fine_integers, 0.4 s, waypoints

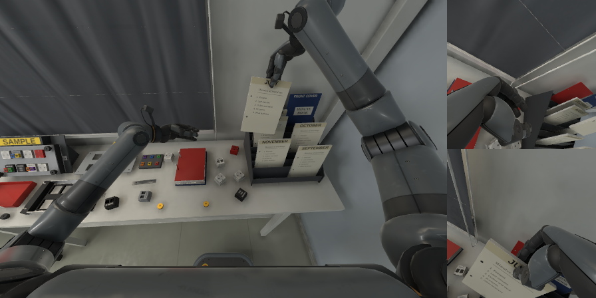R 654 -173 461, -23 17 -96, 97 5 -23, 0, tips 16 37 123, 24 53 124, 6 53 124, -13 54 120. L 567 117 291, -4 -97 -25, -85 -10 52, 19, tips 17 -29 123, 25 -64 125, 6 -65 124, -14 -65 121. Base. Head 0 50. Camera 127 -1 722, 64 0 -77, 0 -100 0
65387,-17323,46051,-19800,-20472,524,0,1631,3653,12279,2402,5291,12397,560,5306,12383,-1319,5379,12016,56732,11709,29087,16297,-9293,6745,1917,1660,-2871,12308,2508,-6423,12454,560,-6452,12445,-1415,-6465,12117,0,0,0,-16,8803

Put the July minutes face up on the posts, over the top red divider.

61032,-5652,40009,-18586,-18993,1278,0,2069,6580,10884,2312,3598,11503,560,4333,11855,-1343,5249,11953,56441,10248,30268,16184,-9958,7594,1893,1670,-2865,12306,2489,-6429,12452,560,-6457,12442,-1398,-6471,12113,-4,0,-2,-24,8804
